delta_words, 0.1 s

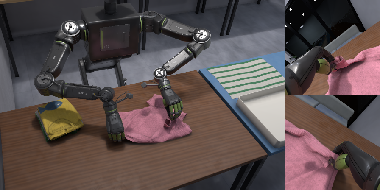R -40 1109 906, 13 99 9, 28 5 -96, 1, tips 16 42 122, 21 58 125, 4 57 124, -13 54 121, -27 56 109. L 204 1049 987, 19 87 -46, -34 50 80, 1, tips 16 -42 123, 21 -58 125, 5 -57 125, -12 -53 122, -28 -55 109. Base. Camera 1138, 4 68 74, 100 -6 0

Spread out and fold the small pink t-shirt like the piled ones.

R down 1 close 1t500505498i500496499m500499500r500500500l500500500 L left 3 down 19 away 14 tipnear 1 cw 2 tipright 1 close 1t500495498i500505498m500502499r500500500l500500500 B500500500
